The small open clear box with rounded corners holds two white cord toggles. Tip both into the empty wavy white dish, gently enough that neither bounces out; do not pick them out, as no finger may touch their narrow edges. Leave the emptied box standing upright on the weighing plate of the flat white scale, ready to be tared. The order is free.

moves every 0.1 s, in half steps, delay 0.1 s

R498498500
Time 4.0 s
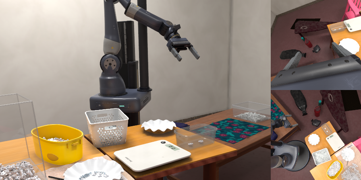C510 R564524582541567438416501445110e470436619

R497502490500504500500
R496506474500512502500
R496514446500526506500
R496522416499542508500
R497532394499550510500
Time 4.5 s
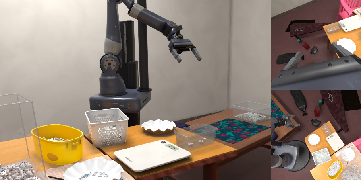C510 R564526573530568433409498458110e475436618

R496538386499554510500
R498542384499556510500
R498546386497554508500
R499550388496552506500
R499554388496552504500
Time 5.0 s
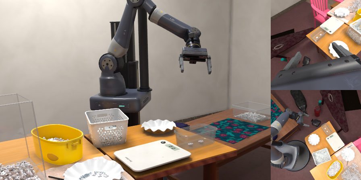C510 R564539540484568428401489511110e509448604

R501556394494550502500
R501560396494550500500
R499564400492550499500
R497568402492550497500
R496570414492548497500
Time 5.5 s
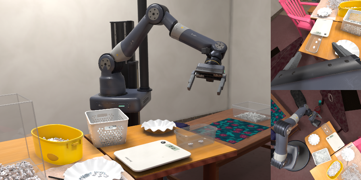C510 R565554514454564439415489552110e526468587

R495570424490546495500
R494566440490542495500
R491560455492536495500
R488548471494530494500
R489536485496522496500
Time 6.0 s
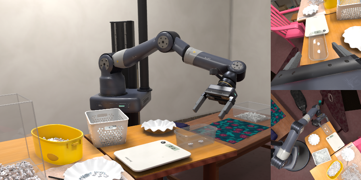C510 R563573497435563458444498583110e536505567

R492524495496514498500
R494512498498506498500
hold
R498500500500502500500
hold
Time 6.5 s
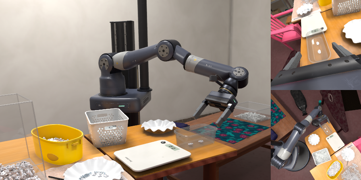C510 R561577496433563462450500587110e536510565

hold
hold
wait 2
R496496502
hold
R498496502
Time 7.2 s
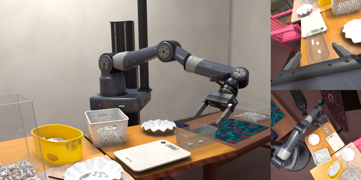C510 R561577496432563462451500587110e537511565

hold
hold
R494510502
R486522501
R476534494
R469540488
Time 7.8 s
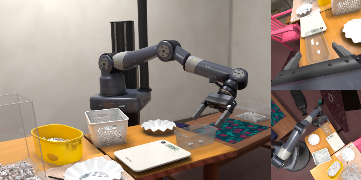C510 R560580496432563462451500587110e536511564

R467544486500498500500
R473536488
R479522489
R488512495
R494506498
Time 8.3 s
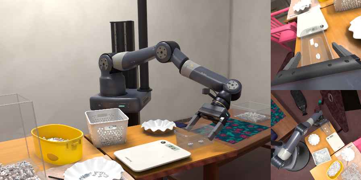C510 R553589492432563462450499587110e534512562

hold
hold
R498498502500500498477
hold
hold
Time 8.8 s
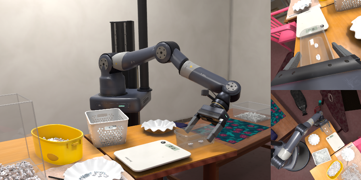C510 R552590492433563462450500587101e534512562

hold
hold
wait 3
R500488502
R498478502
R494456506498506498500
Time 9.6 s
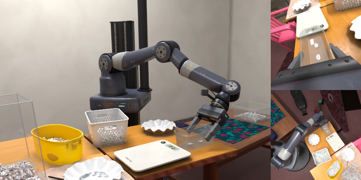C510 R553589492433563462450500587090e534510562

R489438515498514496500
R482436527499524484500
R474446538496534474500
R471458542492540468500
R473470542490542467500
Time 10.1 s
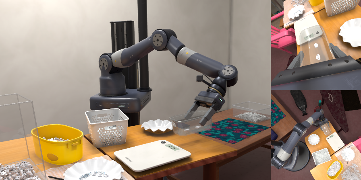C510 R548575498436572473470508595090e528491563

R475476540488540465500
R474478538486538465500
R476480536482538467500
R476482534480538469500
R476482534478538469500
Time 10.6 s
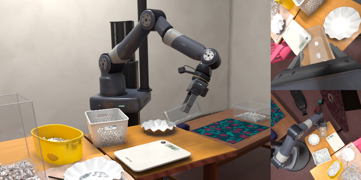C510 R542570507451586482507524597090e518474567

R476482532474536472500
R476484530472536474500
R476488530470536474500
R478490526472532478500
R481492521475526484500
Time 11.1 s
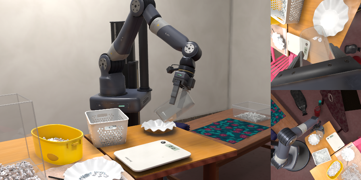C510 R536566516468591474547539579090e507458577

R487494515481518489500
R491496509487512493500
R494498504
R498498502
hold
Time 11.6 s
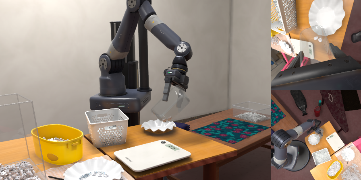C510 R533565519472589465562545565090e504454582

hold
R494498502494504496500
R490498505485508493500
R485500511475514488500
R479504515465520484500
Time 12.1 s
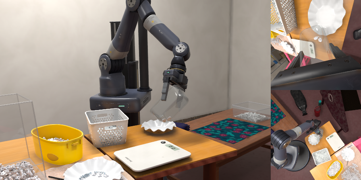C510 R532565519474587459566547559090e503453583

R477506520461524485500
R479510521461524487500
R482512523459522489500
R484514525459522489500
R485512523463520490500
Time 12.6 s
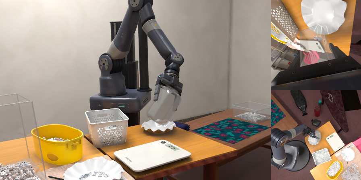C510 R526568525473571435581553525090e506452588

R487510521466520494500
R491510523468518496500
R493512522470516496500
R493508522470516496500
R495504522470516498500
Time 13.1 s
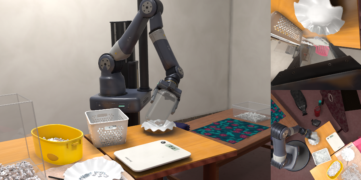C510 R524571531464550421585552494090e519460589

R497502522470516498500
R497502522470516500500
R497504522472516502500
R499504520472516502500
R499502514478512501500
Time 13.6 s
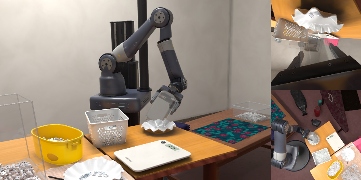C510 R524572537451525416582546465090e534474593

R501502510488508501500
R498502504494504500500
hold
R498498500
hold
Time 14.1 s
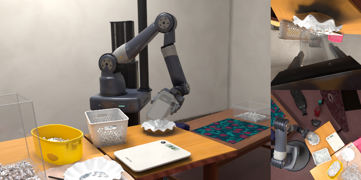C510 R524572538448519417580544460090e537478593

R498498500502500500500
R498494502506506500500
R496488502514514497500
R492480505526528492500
R488474505535538490500
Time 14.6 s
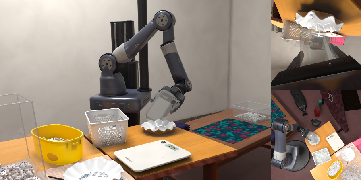C510 R524571539442526423578546457090e535475593

R488472503541544485500
R488476499541546481500
R487480493541548477500
R487484487538550473500
R487492483536550470500
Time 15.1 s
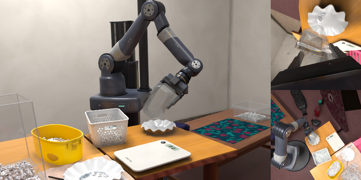C510 R521565538426559468565552445090e521463586

R488498477532548466500
R488498471530548464500
R488496465526548462500
R485496459521546460500
R487498453517548457500
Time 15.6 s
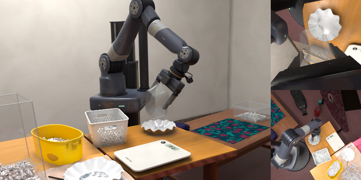C510 R518564529452585523553549431090e504462568

R486500447513548457500
R486504439511546455500
R485506431505546454500
R483508427501546454500
R481510421497546456500
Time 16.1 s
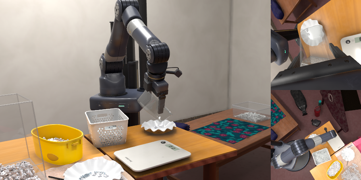C510 R515565513500591541538538416090e490465557

R480514417493546456500
R480516413489546457500
R478518407487546457500
R476520403483546459500
R474524404479546461500
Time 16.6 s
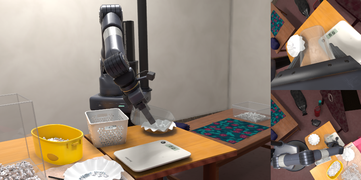C510 R509570487555581519507518402090e470474545

R473530402476546464500
R474538408474542468500
R477540427478534475500
R480540447483524485500
R492528474491512493500
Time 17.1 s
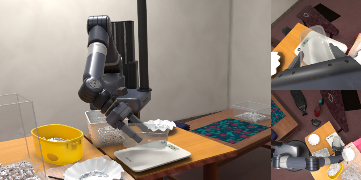C510 R503579465574565483476502403090e461483539

R499518492
hold
hold
R500498504
hold
hold
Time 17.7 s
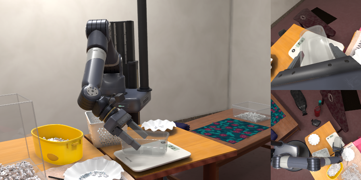C510 R502583463575563479473500404090e460487537

hold
R498500502
R498506502
R500510502
R500510502
R500508502
R498508502
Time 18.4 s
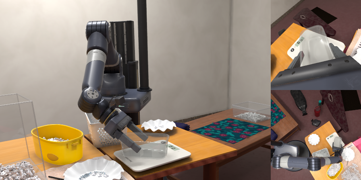C510 R502585463575563480473501404090e460489536

R498498502
hold
hold
hold
hold
